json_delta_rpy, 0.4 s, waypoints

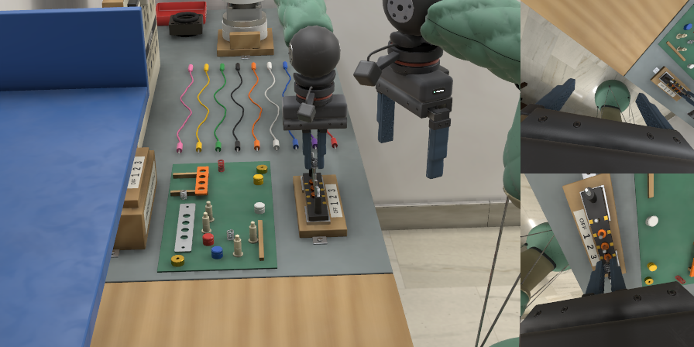R 589 -134 76, 0 0 -100, 92 -39 0, 12. L 631 225 265, 0 0 -100, 0 -100 0, 110. Camera 1232 1108 790, -35 -81 -47, -91 41 -2

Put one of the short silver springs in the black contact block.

{"right": {"position": {"x": 0.4, "y": 0.2, "z": -3.6}, "rotation": {"roll": 0.0, "pitch": -0.1, "yaw": 0.0}, "grip": 0.08}, "left": {"position": {"x": -0.2, "y": 0.3, "z": 0.0}, "rotation": {"roll": -0.1, "pitch": 0.0, "yaw": 0.0}}}
